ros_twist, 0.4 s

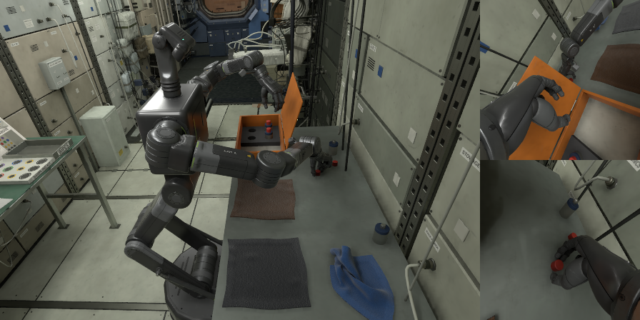R 548 152 19, 0 0 -100, 66 75 0, 34, tips 15 22 125, 24 70 125, 6 71 125, -10 40 66, -21 39 60. L 344 290 282, 0 1 -100, -82 58 1, 41, tips 15 -19 124, 24 -75 125, 6 -75 125, -10 -40 66, -22 -39 59. Base. Camera 334 -922 797, -11 83 -55, 99 8 -7

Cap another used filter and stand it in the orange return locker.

right_twist: {linear: {x: 0.000, y: 0.000, z: 0.000}, angular: {x: 0.00, y: 0.00, z: 0.00}}
right_gripper: {position: 0.019}
right_thumb: {thumb_x: 0.000, thumb_y: 0.014, thumb_z: 0.000}
right_index: {index_x: 0.000, index_y: -0.013, index_z: 0.000}
right_middle: {middle_x: 0.000, middle_y: -0.015, middle_z: 0.000}
right_ring: {ring_x: 0.000, ring_y: 0.000, ring_z: 0.000}
right_little: {little_x: 0.000, little_y: 0.000, little_z: 0.000}
left_twist: {linear: {x: 0.000, y: 0.000, z: 0.000}, angular: {x: 0.00, y: 0.00, z: 0.00}}
left_gripper: {position: 0.042}
left_thumb: {thumb_x: 0.000, thumb_y: 0.000, thumb_z: 0.000}
left_index: {index_x: 0.000, index_y: 0.000, index_z: 0.000}
left_middle: {middle_x: 0.000, middle_y: 0.000, middle_z: 0.000}
left_ring: {ring_x: 0.000, ring_y: 0.000, ring_z: 0.000}
left_little: {little_x: 0.000, little_y: 0.000, little_z: 0.000}
cmd_vel: {linear: {x: 0.000, y: 0.000}, angular: {z: 0.000}}
